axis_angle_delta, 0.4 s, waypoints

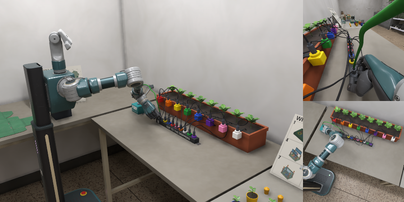R 601 -222 39, 56 -27 -78, -42 -91 2, 13, tips 18 28 107, 17 67 109, 6 44 74, -10 41 64, -22 39 59. Base. Camera -433 -1709 836, 51 78 -35, 83 -56 -4

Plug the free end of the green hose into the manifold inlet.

position: 0.2 -0.8 3.1; rotation: -0.37 -0.93 0.01 18.3; gripper: 1.0; thumb: 0.0 0.1 0.0; index: 0.0 -0.2 -0.1; middle: 0.0 0.0 0.0; ring: 0.0 0.0 0.1; little: 0.0 0.0 0.1
base: 0.0 0.0 -0.1
